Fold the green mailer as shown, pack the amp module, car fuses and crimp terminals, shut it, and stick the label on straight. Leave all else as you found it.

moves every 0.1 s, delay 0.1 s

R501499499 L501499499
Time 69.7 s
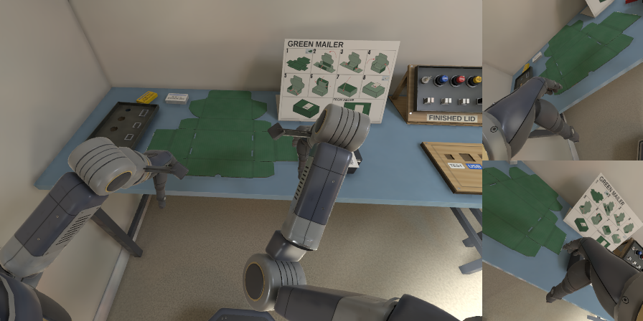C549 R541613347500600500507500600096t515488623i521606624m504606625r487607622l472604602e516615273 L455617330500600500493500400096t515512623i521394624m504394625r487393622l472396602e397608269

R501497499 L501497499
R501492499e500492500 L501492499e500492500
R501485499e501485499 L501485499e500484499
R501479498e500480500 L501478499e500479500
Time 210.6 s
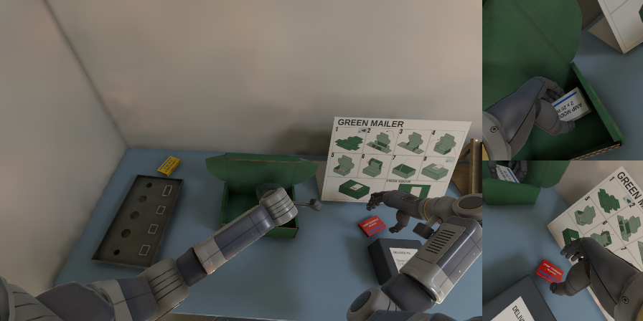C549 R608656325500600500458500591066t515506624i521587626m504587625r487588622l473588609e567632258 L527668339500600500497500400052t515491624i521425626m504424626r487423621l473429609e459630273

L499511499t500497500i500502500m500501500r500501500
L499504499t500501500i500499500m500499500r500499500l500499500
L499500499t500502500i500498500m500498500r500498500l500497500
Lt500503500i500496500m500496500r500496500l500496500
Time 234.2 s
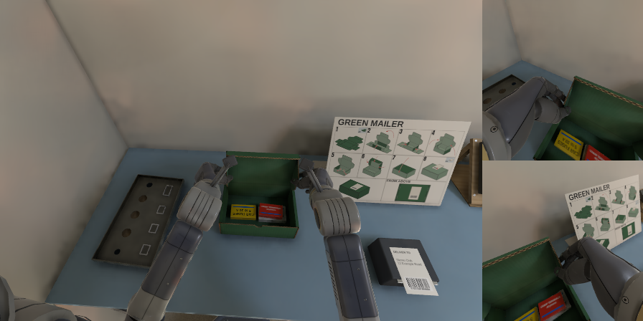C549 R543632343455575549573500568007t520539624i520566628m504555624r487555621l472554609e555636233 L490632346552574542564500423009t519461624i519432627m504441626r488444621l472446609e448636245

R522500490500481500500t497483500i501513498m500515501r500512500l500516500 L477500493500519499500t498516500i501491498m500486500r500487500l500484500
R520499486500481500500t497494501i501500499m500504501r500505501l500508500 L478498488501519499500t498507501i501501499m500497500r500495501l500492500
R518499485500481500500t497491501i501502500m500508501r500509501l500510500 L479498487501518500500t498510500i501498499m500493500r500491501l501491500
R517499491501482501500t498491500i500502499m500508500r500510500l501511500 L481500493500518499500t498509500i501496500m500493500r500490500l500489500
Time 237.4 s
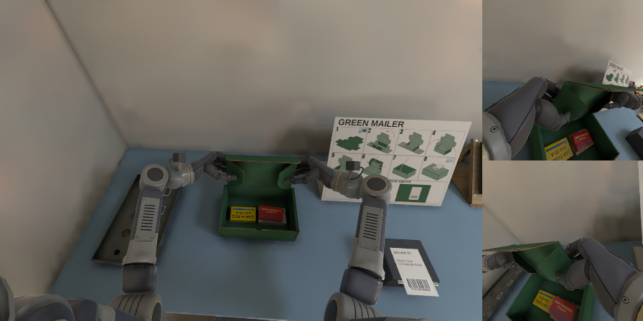C549 R537637351410543498497498600022t514531623i521568625m504570625r487567622l472569610e555633257 L497637354589543486483502401024t514470623i521433625m504431625r487434622l472432609e448634260

R496500502t501504499i500498500m500498500r500498500l500498500 L504500501500500499500t502493499i500503500m500502500r500502500l500502500
R496499502501500501500t501506499i500498500m500498500 L503500501t502492498i500504499m500503500e496499502
R497499502t501506499i500497500m500498500 L503500501500500499500t502492498i500505499m500503500r500502500l500502500
R498500501t502507499i500496499m500498500r500498500l500498500 L503499501t501494499i500506499m500503500r500502500l500502500
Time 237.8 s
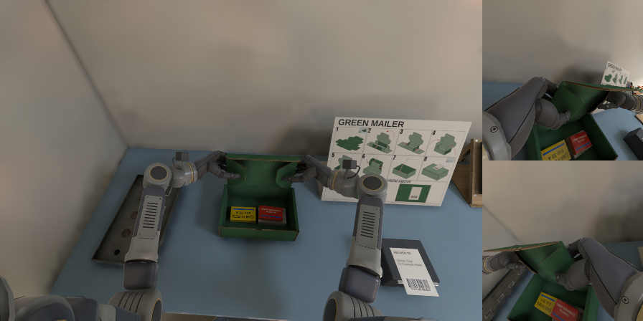C549 R535637353409541498496498600019t514532623i521566625m504567624r487564622l472566609e555633257 L499637355590542485483502402018t515467623i521435625m504434625r488437622l472435609e448634261

R498499501t502507499i500495499m500497500 L503499501t501497500i500504500
R498499501t501507498i500494499m500497500r500498500l500498500 Lt501496499i500504499
Rt501506498m500497499r500498500l500498500 Lt501495499i500504499
Rt501504499m500498500r500498500l500498500 L501499499t501494498
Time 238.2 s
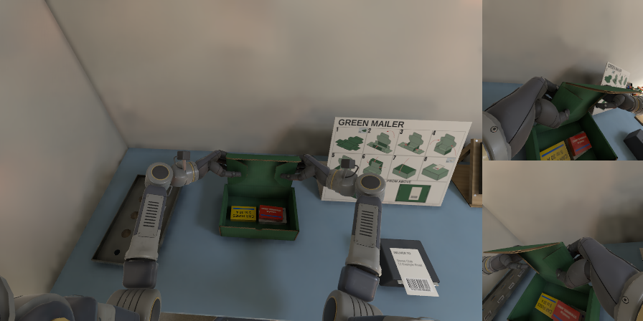C549 R534637354409541498496497600010t515537622i521562624m504564624r487562622l472564609e555633258 L499637356590541485483502402013t515465623i521437625m504436625r488438622l473436609e447634261

Rt501499500i500499500m500500501 Lt501495499i500504499m500502500r500502500l500502500
Rt500498501i500501500m500500501r500498500l500498500 Lt501500500i500502500r500503500l500503500
Lt501502501i500501500m500501500
Rt501501500 Lt501501501r500502500l500502500
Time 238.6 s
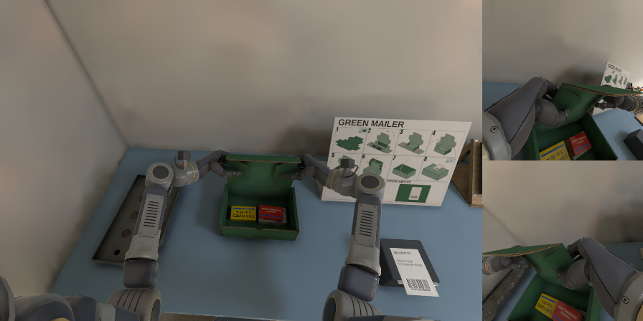C549 R534637354409541498497497600010t515537622i521561624m504563625r487560622l472562609e555633258 L500637356590541485483502402010t514463622i521439624m504438625r488440622l472438609e447634262

Rt501502500i500499500 Lt501498500i500502500
Li500501500
Lt501496499i500502500m500501500
Lt500497499
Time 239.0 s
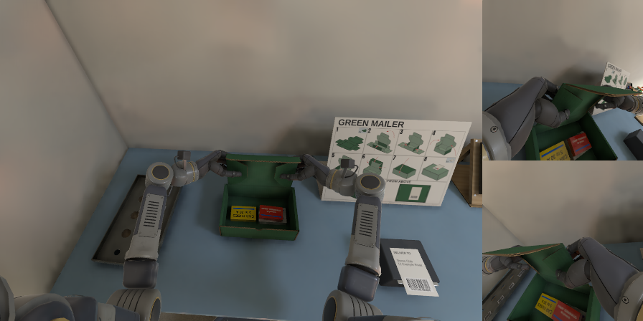C549 R534637354409541498497497600011t515536623i521562624m504563625r487559622l472561609e555633258 L500637356590541485483502402012t515465623i521439625m504438625r487441622l473440609e447634262

R500499498t500501500i500499500 L500500498t500499500i500501500m500501500
R500499497500500499500t500499500i500501500m500501500r500501500l500501500 L499500497500499501500t500501500i500499500m500499500r500499500l500499500
R502499497500501499500t500497500i500503500m500503500r500503500l500503500 L497499497t500503500i500498500m500497500r500497500l500497500
R503500496500501499500t500496500i500504500m500504500r500504500l500504500 L496499497500499501500t500504500i500496500m500495500r500496500l500496500
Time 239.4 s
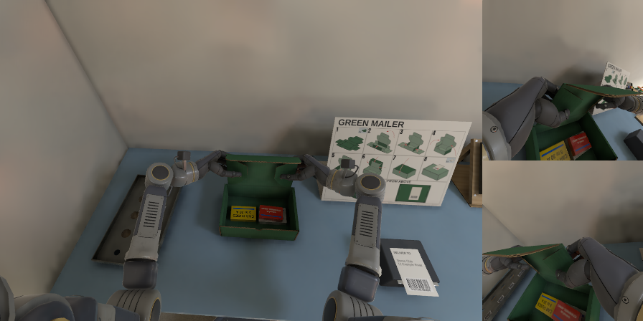C549 R534637353409542498497497600012t515535623i521562625m504563625r487559622l472561609e555633258 L499637356590542486483502401012t514465623i521438625m504439625r487441622l473440609e447634261

R505500496500501498500t500496500i500504500m500505500r500505500l500505500 L494500497t500504500i500496500m500495500r500496500l500495500
R506499497t500495500i500504500r500507500l500507500 L493500497500499502500t500504500r500493500l500493500
R508499497500501498500t500488500i500510500m500508500r500511500l500511500 L491499497501499502500t500511500i500490499m500492500r501491499l500487500
R511499496500502497500t500488500i500511500l500510500 L488499497501498503500t501512500i500490499r500489499
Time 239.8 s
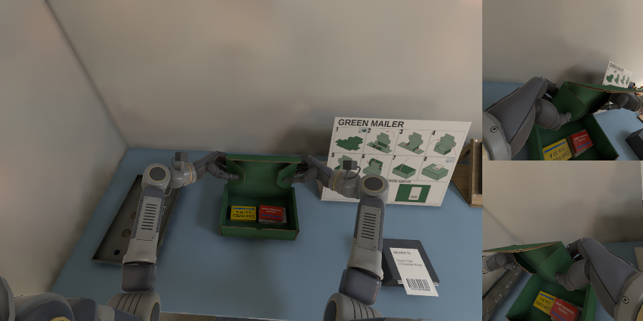C549 R536637352410543499498498600025t515528624i521568625m504568625r487566622l472567609e555633257 L497637355589543487484502401025t515472624i521432626m504433625r487435622l473434609e447634260

R519499495500503496500t500489500i500505500 L481498498501497505500t501511500i500492499r500493500
R526498495500504494500i500499500l501502500 L474498499501496506500t501507500i500499500
R531498497500505492500t500500501 L469498501501495507500t500500501i500502501m500499501
R532498499500505492500t500504500 L468498503500495508500t500497501i500503501
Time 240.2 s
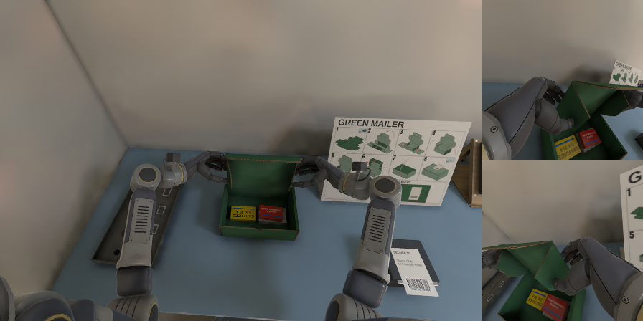C549 R545637351413549503502498600045t515515624i521576625m504574625r487575622l472577609e556633256 L489636354587549491489503401045t516485624i521423625m504426625r488425622l473423609e447634258

R520498500500503495500 L479499503500497505500t499496500
R506499500t500503500
Lt500498500
Lt500499500
